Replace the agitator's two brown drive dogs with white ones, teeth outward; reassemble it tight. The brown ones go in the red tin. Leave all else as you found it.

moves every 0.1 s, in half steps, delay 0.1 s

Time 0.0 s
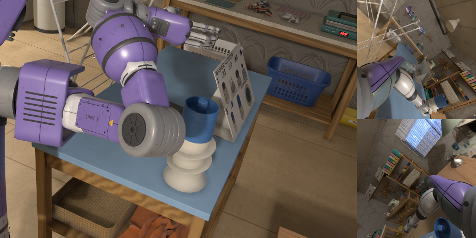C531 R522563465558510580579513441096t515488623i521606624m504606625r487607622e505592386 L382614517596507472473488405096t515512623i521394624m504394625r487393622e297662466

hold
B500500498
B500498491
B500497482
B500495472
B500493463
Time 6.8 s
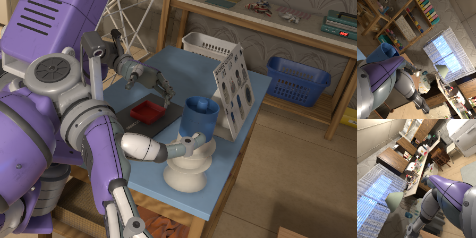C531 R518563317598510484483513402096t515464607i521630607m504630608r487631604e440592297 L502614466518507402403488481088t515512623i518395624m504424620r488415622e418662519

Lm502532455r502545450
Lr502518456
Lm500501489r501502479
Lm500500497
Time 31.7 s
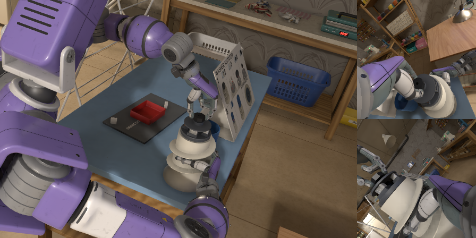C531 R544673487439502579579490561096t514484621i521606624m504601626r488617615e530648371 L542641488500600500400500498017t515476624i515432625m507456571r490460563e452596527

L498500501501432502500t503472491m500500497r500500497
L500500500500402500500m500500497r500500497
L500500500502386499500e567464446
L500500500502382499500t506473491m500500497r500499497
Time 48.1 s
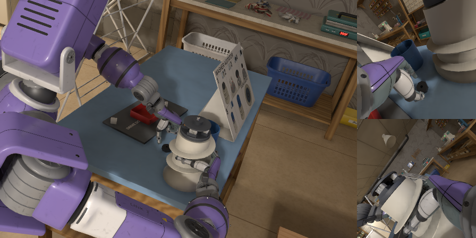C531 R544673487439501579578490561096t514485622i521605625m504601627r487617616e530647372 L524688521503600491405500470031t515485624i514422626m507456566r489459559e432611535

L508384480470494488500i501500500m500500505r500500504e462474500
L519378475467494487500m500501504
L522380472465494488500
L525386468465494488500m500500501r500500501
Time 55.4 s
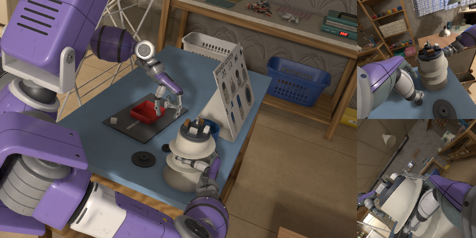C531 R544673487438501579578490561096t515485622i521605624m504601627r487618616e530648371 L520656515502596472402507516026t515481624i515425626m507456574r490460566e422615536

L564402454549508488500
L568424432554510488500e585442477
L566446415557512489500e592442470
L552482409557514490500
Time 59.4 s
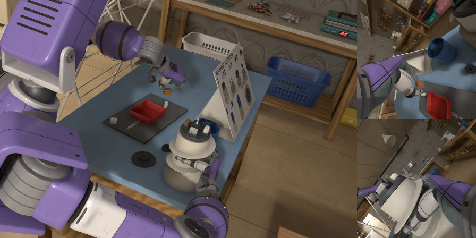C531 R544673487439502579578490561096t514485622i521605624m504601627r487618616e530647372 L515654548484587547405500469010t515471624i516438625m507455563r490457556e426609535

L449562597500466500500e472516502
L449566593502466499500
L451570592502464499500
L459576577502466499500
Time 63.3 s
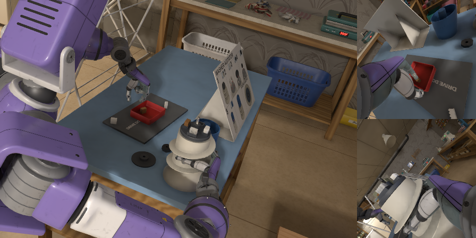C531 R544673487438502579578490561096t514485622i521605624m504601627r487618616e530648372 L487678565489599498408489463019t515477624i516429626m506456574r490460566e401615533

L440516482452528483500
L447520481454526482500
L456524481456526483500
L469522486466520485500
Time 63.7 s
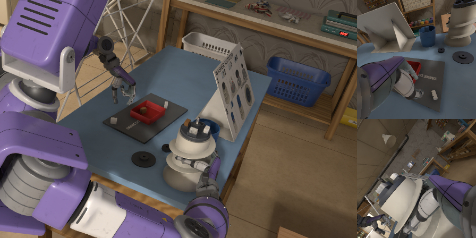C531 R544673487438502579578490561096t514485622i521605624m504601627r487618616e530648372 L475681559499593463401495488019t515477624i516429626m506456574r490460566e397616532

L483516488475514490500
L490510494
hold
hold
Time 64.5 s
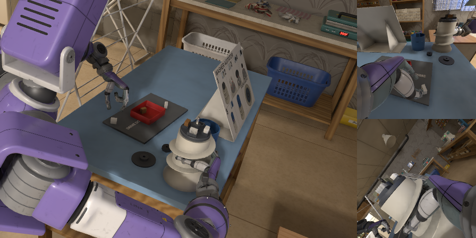C531 R544673487438501579578490561096t515485622i521605624m504601627r487618616e530648372 L471687555501587450400499497019t515477624i516429626m506456574r490460566e399618533

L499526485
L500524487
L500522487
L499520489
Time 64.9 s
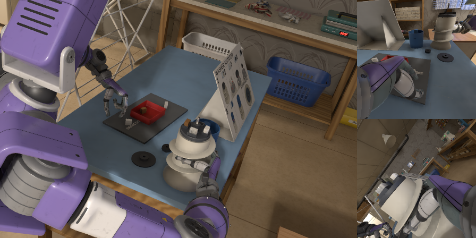C531 R544673487438501579578490561096t515485622i521605624m504601627r487618616e530648372 L471692552501587450400499497019t515477624i516429626m506456574r490460566e399619533

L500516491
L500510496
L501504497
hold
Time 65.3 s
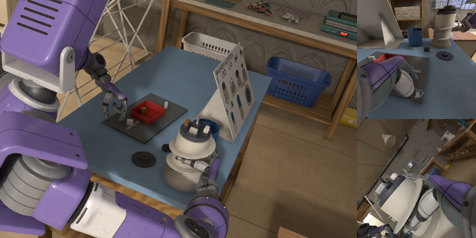C531 R544673487438501579578490561096t514485622i521605624m504601627r487618616e530648372 L471694551501587450400499497019t515477624i516429626m506456574r490460566e399619533

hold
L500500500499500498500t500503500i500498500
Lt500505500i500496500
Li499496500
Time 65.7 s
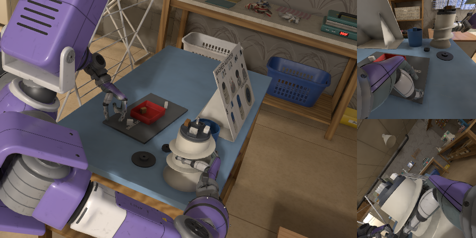C531 R544673487438501579578490561096t514485622i521605624m504601627r487618616e530648372 L471694551502586450400500497022t515479624i516428626m506456574r490460566e400619533

hold
hold
L499496503
L499480512
L500460522503500501500
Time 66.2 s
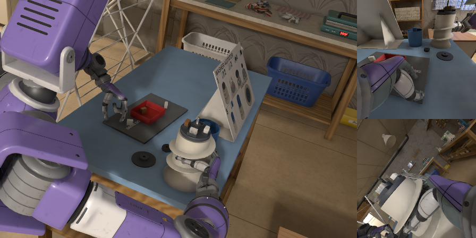C531 R544673487438501579578490561096t515485622i521605624m504601627r487618616e530648372 L471694551502586450400500497026t515481624i515425626m506456574r490460566e399619533

L503446525512498501500
L507444519522498505500
L517458499538498506500
L528474480553498508500
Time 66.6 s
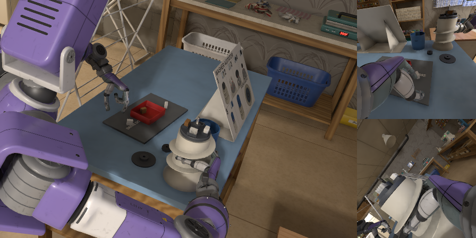C531 R544673487438501579578490561096t514485622i521605624m504601627r487618616e530648371 L472685555501590457400499496026t515481624i515425626m506456574r490460566e396617532

Re500502500 L536486468558496506500e462498485
L542492462562496504500
L540498463561498502500
L537504462559498503500
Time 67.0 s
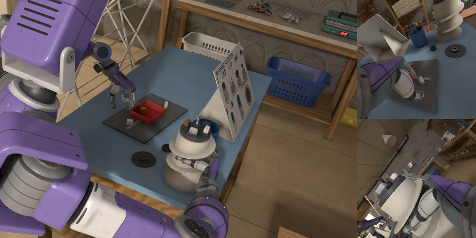C531 R544673487438501579578491561096t514485622i521605624m504601627r487618616e530648371 L480681550496600500400496492026t515481624i515425626m506456574r490460566e389615529

L536508468558498501500
L533512471557498499500
L522514481547498497500
L514512491534498497500
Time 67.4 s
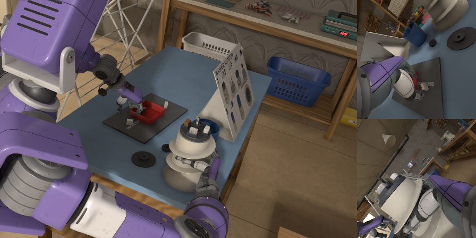C531 R544673487438501579578491561096t514485622i521605624m504601627r487618616e530648371 L487683545494592539401498490026t515481624i515425626m506456574r490460566e394616531

L505508497520498499500
hold
hold
hold
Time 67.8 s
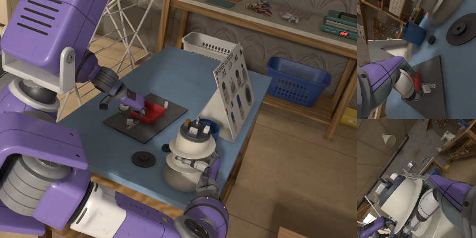C531 R544673487438501579578490561096t514485622i521605624m504601627r487618616e530648371 L488684545494586550401500489026t515481624i515425626m506456574r490460566e396617532

L498514510t500494500i500506500
L496526515500498500500
L497530517t500494500i500506500
L498526514t500496500i500507500
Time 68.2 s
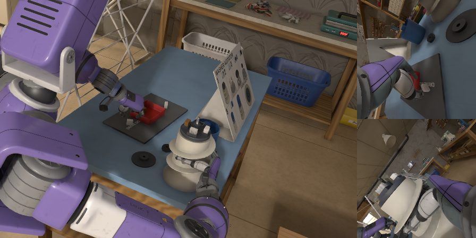C531 R544673487438501579578491561096t514485622i521605624m504601627r487618616e530648371 L487687547494587550401500488019t515477624i515430626m506456574r490460566e397618532

L498524514t500496500i500507500
L499522512t500496500i501507500
L499520512t500496500i501507500
L500518509t500496500i501507500
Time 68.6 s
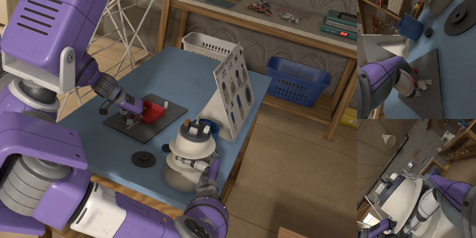C531 R544673487438502579578490561096t514485622i521605624m504601627r487618616e530648371 L487692550494587550401500488010t515472624i516437626m506456574r490460566e398618532

L499512507t500498500i500504499
Lt501493498i501508497m500500498r500500499
Lt501492498m500500497r500500497
Lt501493498i500505498
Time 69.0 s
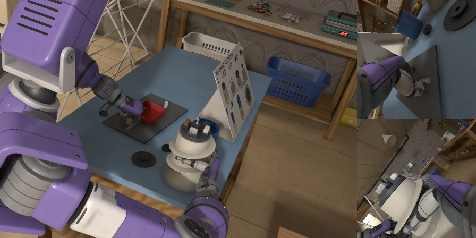C531 R544673487438501579578490561096t514485622i521605624m504601627r487618616e530648371 L487694551494587550401500488011t515473625i516439626m506456573r490460565e399619532

L500496500m500500497r500500497
Rt500531505i499490503r500496501 L499472498m500500497r500500497
L503444496t501494499m500500497
L518418482500506500500
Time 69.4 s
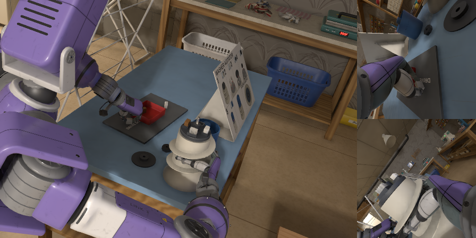C531 R544673487438501579578490561096t515485622i521605624m504601627r487618615e530648371 L487690550494587550401500488010t515472624i515438626m506456570r490460561e397617532

L536404468498512501500m500500498r500499499
L552404451498516501500i501506498m500500498r500499499
L565410440500516500500
L569418436500516500500r500499499e563486516
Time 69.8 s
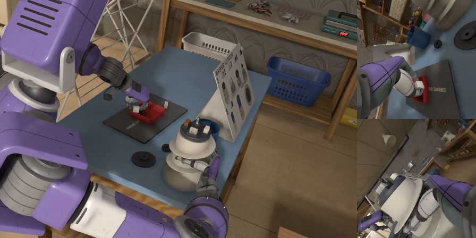C531 R544673487438501579578490561096t515485622i521605624m504601627r487618615e530648371 L494674544497587550400500495011t515473625i515438626m506456568r490459560e398616532

L574418432500516500500e576480515
L575422429500516500500e583476511
L576426426500516500500e588476507
L576426426500516500500e594468502
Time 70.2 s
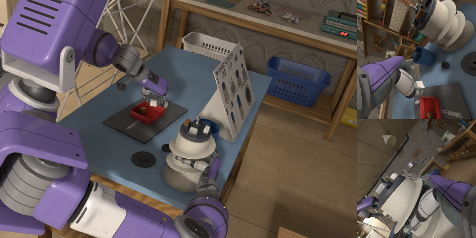C531 R544673487438501579578490561096t515485622i521605624m504601627r487618615e530648372 L511655529504587550400500508011t515473625i515439625m506456567r490458559e417611536

L577426425500516500500
L575430425500516500500
L575434425499516498500
L579444418499518498500
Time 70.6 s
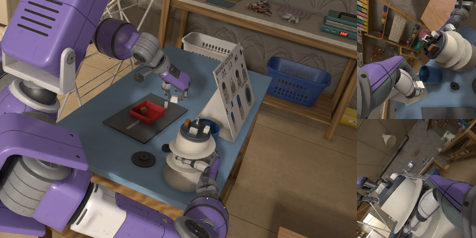C531 R544673487438502579578490561096t515485622i521605624m504601627r487618615e530648371 L525642516508587549402500518011t515473625i515439625m506456567r490458559e433606534

L575462416500518500500e588468467
L566498420500518500500
L549534435500516500500
L527552463500512500500t501492498i501507498m500500499
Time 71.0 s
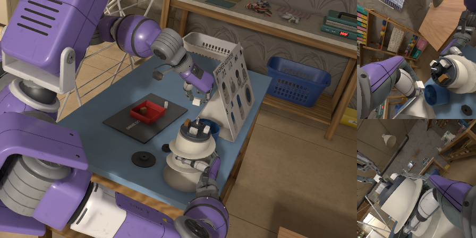C531 R544673487438501579578490561096t515485622i521605624m504601627r487618615e530648371 L542636497515587547405499532011t515473625i515439625m506456567r490458559e454601527

Rt498531505 L509546487t501493498i501506499
L499532498i501505499
L498518501499500498500t500494499
Lt500495499i501506498m500500501
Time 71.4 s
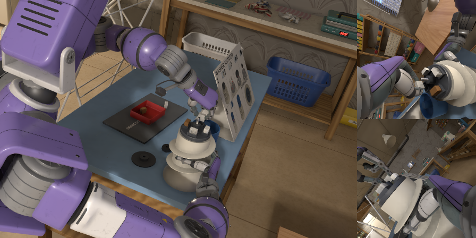C531 R544673487438502579578490561096t515485622i521605624m504601627r487618615e530648371 L544644494517587547406499535010t515472624i516438626m506456566r490458559e455605527

hold
L500500500
hold
hold
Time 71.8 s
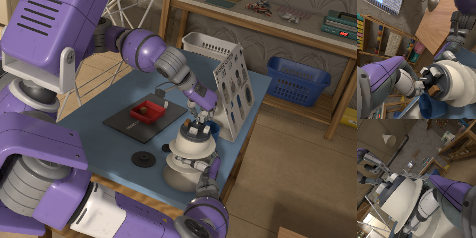C531 R544673487438502579578490561096t514485622i521605624m504601627r487618615e530648371 L544644494517587547406500535011t515472624i516438625m506456567r490458559e455605527

L500502500504500500500
L500504500509500500500
L500506500
L500508500
L500510500
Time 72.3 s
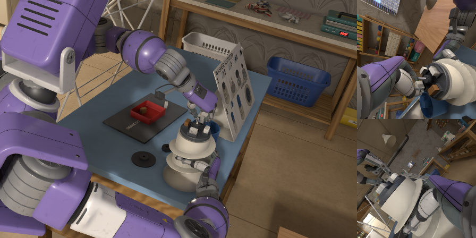C531 R544673487438501579578490561096t514485622i521605624m504601627r487618615e530648371 L544645494517585550406498535011t515472624i516438625m506456567r490458559e456605527

L500510500
L500510500
L500510500
L501510502
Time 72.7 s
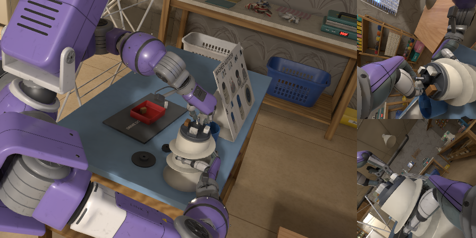C531 R544673487438502579578490561096t514485622i521605624m504601627r487618615e530648371 L544647494517585550406498535011t515472624i516438625m506456567r490458559e456606527

L501508502
L500506500
hold
hold
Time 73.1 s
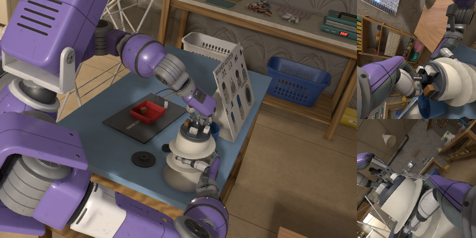C531 R544673487438502579578490561096t514485622i521605624m504601627r487618615e530648371 L544648494517585550406499535011t515473624i516438625m506456567r490458559e456607527

hold
Lt501497499i500503499
Lt501500500i501500500
Lt500501500i500499500
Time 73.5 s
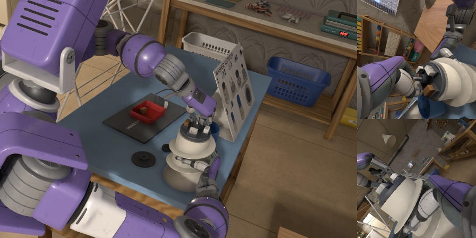C531 R544673487438501579578490561096t514485622i521605624m504601627r487618615e530648371 L544648494517585550406498535011t515473624i516438625m506456567r490458559e456607527

Lt500502500i500498500
Lt500502500i500498500
L499496498t500503500i500497500
L495478489t500508500i499490500m500500502r500501503
